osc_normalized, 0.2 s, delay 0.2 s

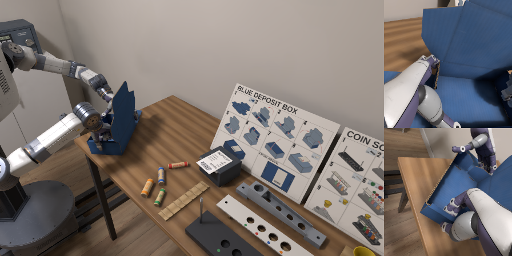R 551 -105 823, -1 -14 -99, 6 99 -14, 4, tips 15 38 123, 23 57 125, 6 57 125, -10 43 56, -22 42 51. L 572 80 832, 6 -78 -62, -99 -14 9, 96, tips 15 36 107, 21 -129 107, 4 -130 109, -12 -130 105, -31 -124 84. Base. Camera 962 -979 1553, -3 81 -58, 100 4 0

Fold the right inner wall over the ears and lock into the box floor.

[0.001, -0.006, -0.044, 0.036, 0.003, -0.001, 1.00, 0.000, -0.019, 0.012, 0.004, 0.006, 0.001, 0.004, 0.006, 0.006, 0.000, 0.000, 0.000, 0.000, 0.000, 0.000, 0.000, 0.000, 0.000, 0.000, 0.000, 0.000, -1.00, 0.000, 0.000, 0.000, -0.006, -0.003, 0.001, 0.000, 0.000, 0.000, 0.000, 0.000, 0.000, 0.000, 0.000, 0.000, 0.000, 0.000, 0.000]
